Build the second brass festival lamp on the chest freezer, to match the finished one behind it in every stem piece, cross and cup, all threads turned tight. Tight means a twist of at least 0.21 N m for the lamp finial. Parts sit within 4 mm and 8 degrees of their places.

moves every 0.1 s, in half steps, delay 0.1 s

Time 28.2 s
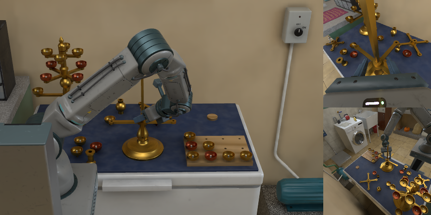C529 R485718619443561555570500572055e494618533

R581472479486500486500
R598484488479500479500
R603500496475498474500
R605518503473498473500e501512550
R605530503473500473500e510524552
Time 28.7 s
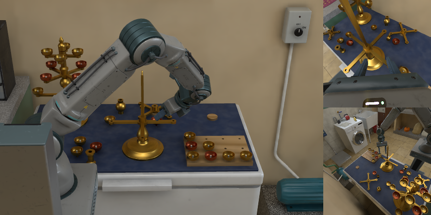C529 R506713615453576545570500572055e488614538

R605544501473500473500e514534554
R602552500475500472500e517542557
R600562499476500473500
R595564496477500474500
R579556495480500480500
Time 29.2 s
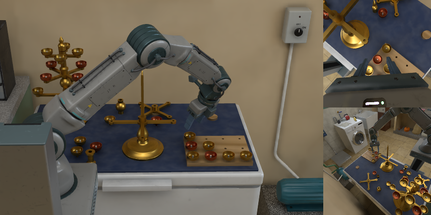C529 R533724615473593526569500572055e493623552

R561544496485500484500
R538528496492500489500
R518516499496500493500
hold
R501502501
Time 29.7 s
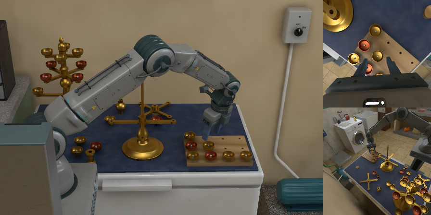C529 R548733614485598515569500572055e496633560

hold
hold
hold
R497514503
R497530506
R496546507
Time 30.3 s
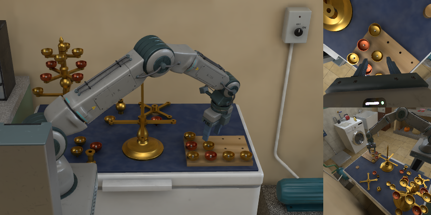C529 R548735614485598515569500572055e496634560

R493550507
R494542506
R496530504
R499514501
hold
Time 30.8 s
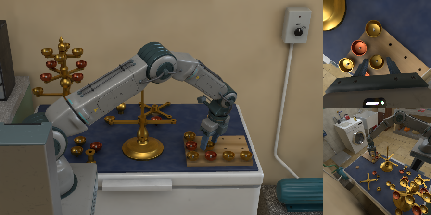C529 R546745616485598514569500572055e498640563

hold
R500500500
R500500500500500500460
R500500500500500500460
R500500500500500500460
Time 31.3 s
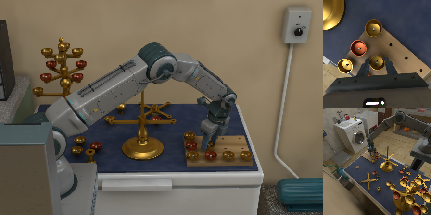C529 R546746616485598515569500572043e498640563

R500500500500500500490
R500498500500500500490
R499480501500500500490
R493456501
R472432503e476444484
R446418503
R431410501
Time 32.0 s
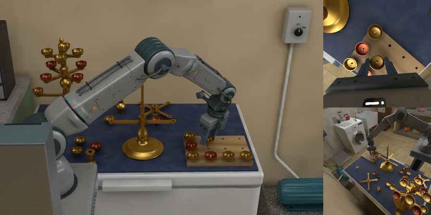C529 R544738616485598515569500572043e495634561

R424412502
R421414505
R421418505
R432430502
R446444503
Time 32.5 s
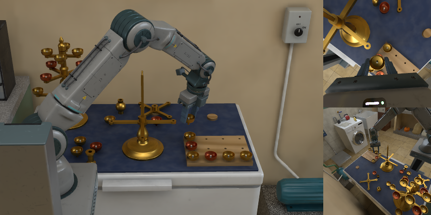C529 R525716617485598515570499572043e479612557

R467466504
R484482501
R494494500
hold
hold
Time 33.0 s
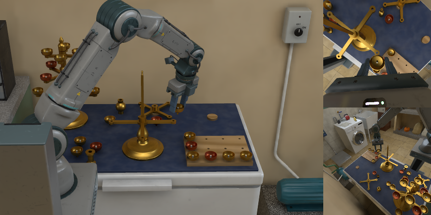C529 R517707618485598515570500572043e472606555

hold
hold
R493508507
R484518513
R480532517
R484538515e513514510
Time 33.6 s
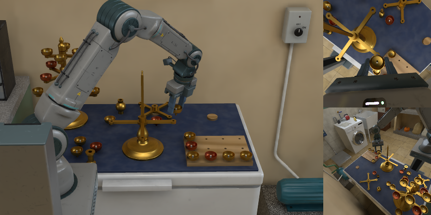C529 R514710619485598515569500572043e472606556

R491536508
R497528503
R499524499
R500520500
R500512500
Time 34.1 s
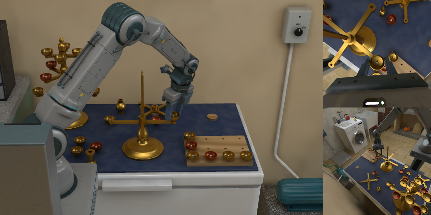C529 R513718621485598515570500572043e475609559

hold
R499500499
hold
R500500500500500500512
hold
R500500500
